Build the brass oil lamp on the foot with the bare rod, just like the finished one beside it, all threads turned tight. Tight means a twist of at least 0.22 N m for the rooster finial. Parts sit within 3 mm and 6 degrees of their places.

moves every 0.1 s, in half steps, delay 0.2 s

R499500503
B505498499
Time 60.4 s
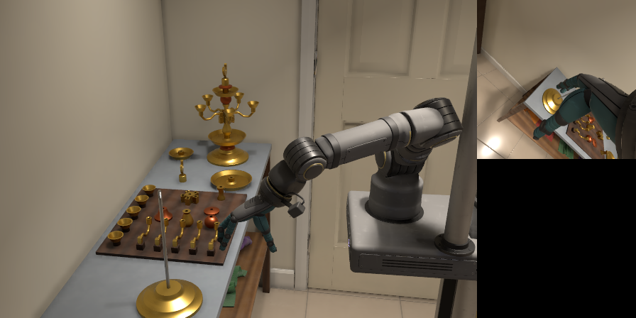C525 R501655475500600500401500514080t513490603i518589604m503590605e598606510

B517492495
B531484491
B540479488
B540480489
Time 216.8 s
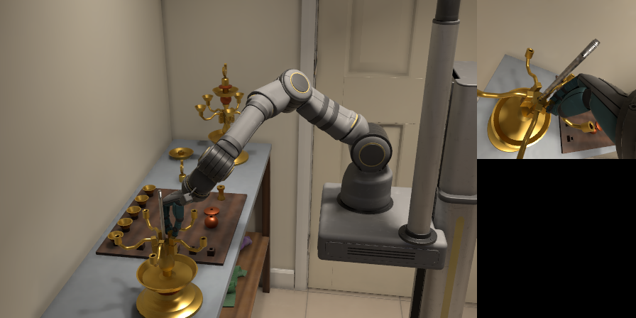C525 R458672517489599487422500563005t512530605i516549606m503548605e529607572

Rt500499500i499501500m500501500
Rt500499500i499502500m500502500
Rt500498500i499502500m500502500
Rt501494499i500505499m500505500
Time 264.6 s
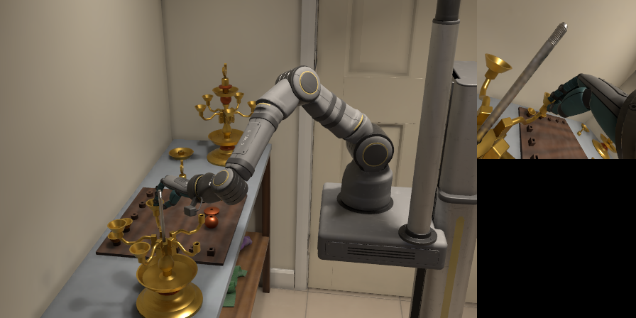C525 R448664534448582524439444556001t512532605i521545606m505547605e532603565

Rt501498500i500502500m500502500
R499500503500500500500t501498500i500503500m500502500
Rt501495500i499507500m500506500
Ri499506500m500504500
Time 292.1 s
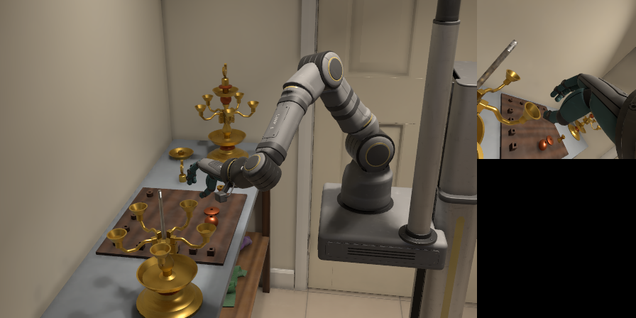C525 R473653537461584537445447564034t512516604i520563605m506563605e546592563

R508570635483546486500e488502541
R508568639483546486500
R507564642481546487500
R506560644480546489500
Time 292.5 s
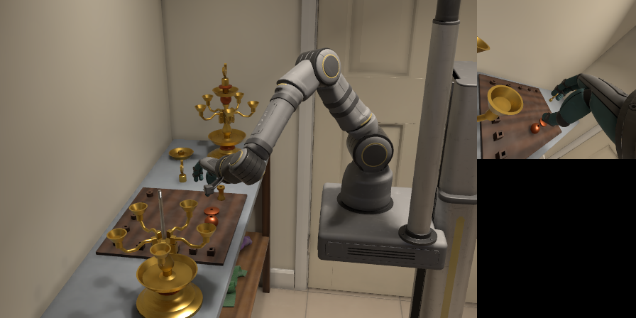C525 R475663557476590537459456580037t512515604i520564605m506564605e545592569

R505556647478546490500
R506554649477546493500
R507552651477546493500
R509550650476546496500e492514561
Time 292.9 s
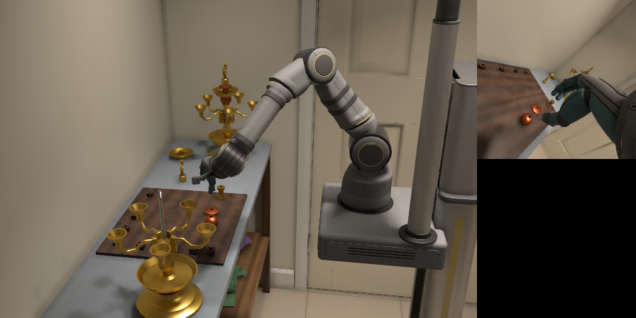C525 R476672579490595531478468592037t512515604i520564605m506564605e544592576

R513550650476546496500
R519546649475546498500
R527542650476546500500
R533540650477546502500
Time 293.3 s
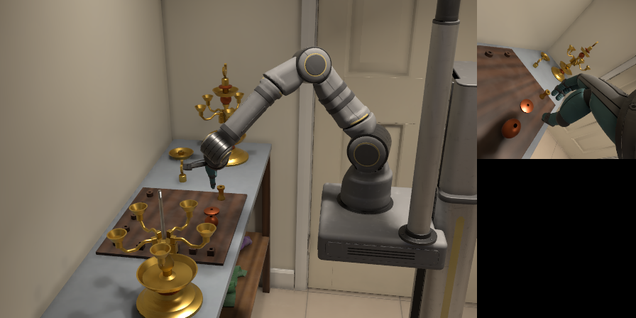C525 R478680602499598519501481598037t512515604i520564605m506564605e542594586

R538538647477546504500
R538544637478542505500e505522564
R534552619480538505500e498528564
R522558587486526504500
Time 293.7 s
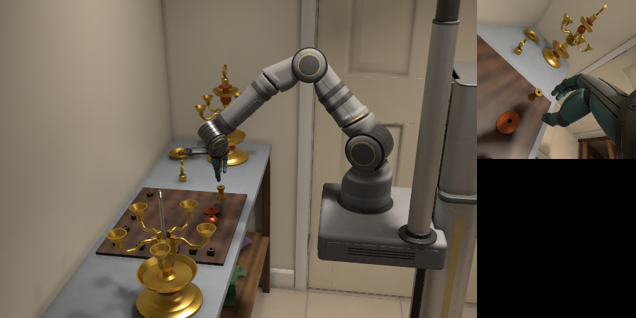C525 R483686621501600508523492597037t512515604i520564605m506564605e543596592

R509556553492516501500
R501542526
hold
hold
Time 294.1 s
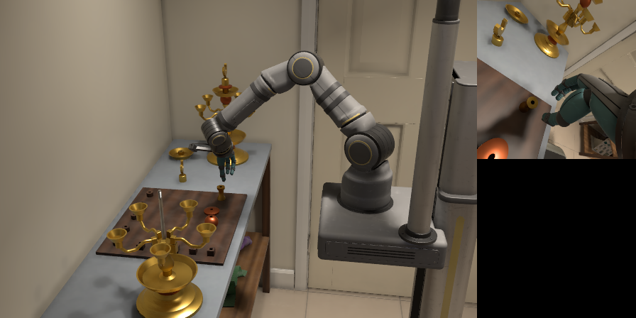C525 R486695635500600500537500593037t512515604i520564605m506564605e541602602

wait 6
R499500498
hold
hold
hold
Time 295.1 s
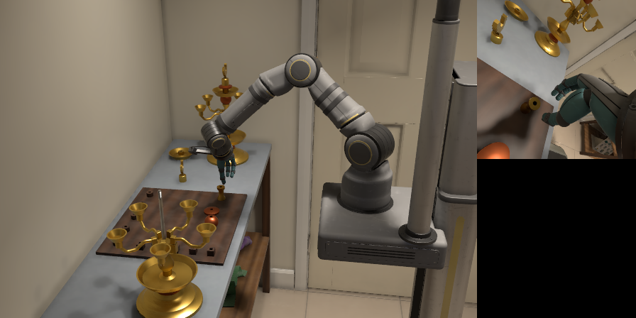C525 R486697635500600500537500593037t512515604i520564605m506564605e541602602

hold
R488512503
R476526506
R468542508
R470550507
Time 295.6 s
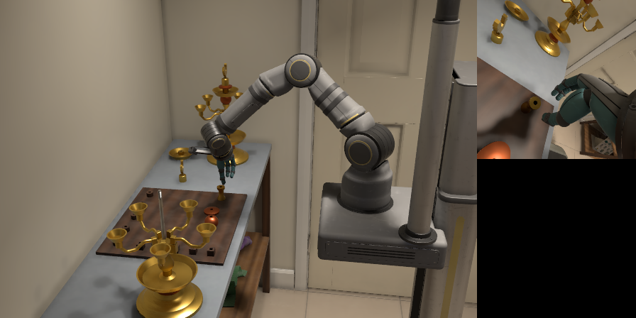C525 R485697635500600500537500593037t512515604i520564605m506564605e539604602

R478552505
R488548503
R496536500501500502500
hold
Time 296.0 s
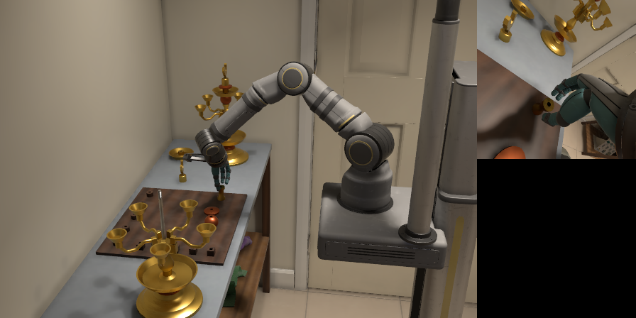C525 R481705636500600500537500593037t512515604i520564605m506564605e534610603

R500508500
Rt501503500i500497500m500497500
Rt501505500i500495500m500495500
Rm500495500
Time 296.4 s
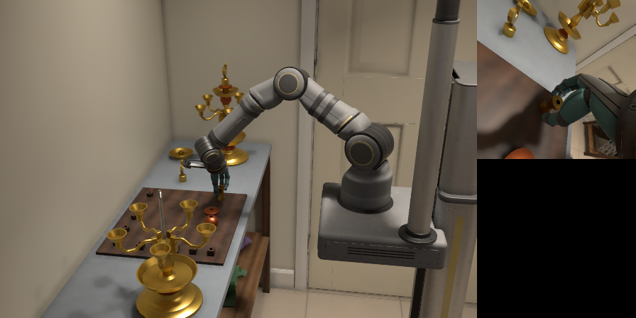C525 R480708636500600500537500593037t512515604i520564605m506564605e533612603

Rt500504500i500495500m500495500
Rt500504500i500495500m500495500
Ri500495500m500495500
Rt500503500i500495500m500494500
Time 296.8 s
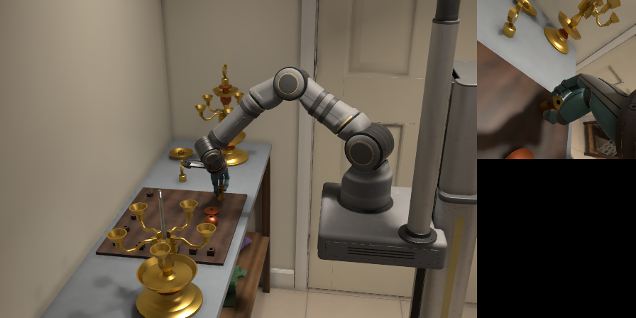C525 R480708636499600500537500593026t513520604i520558605m506558605e534612603

Rt500504500i500495500m500494500
Ri500495500m500494500
Rt500504500i500495500m500494500
Rt500504500i500495500m500494499
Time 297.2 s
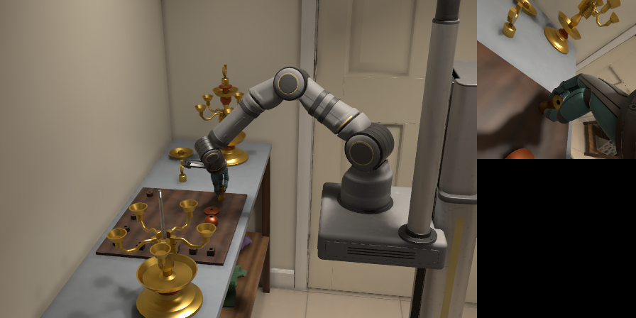C525 R480708636499600501537500593015t513524604i520552605m506551606e534612603

Rt500499500i500495500m500499499
Ri500495500
Rt500503499i500497500m499497499
Rt501512497i499497498m499494498
